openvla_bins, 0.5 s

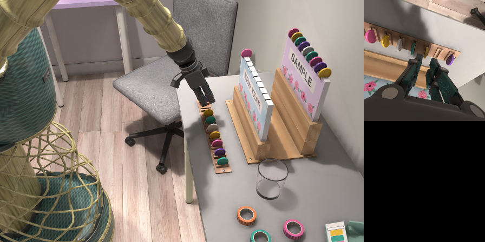R 87 -83 1251, 41 64 65, -13 -66 74, 20. Camera 874, -2 -74 -67

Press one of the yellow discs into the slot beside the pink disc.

129 136 135 128 128 128 46
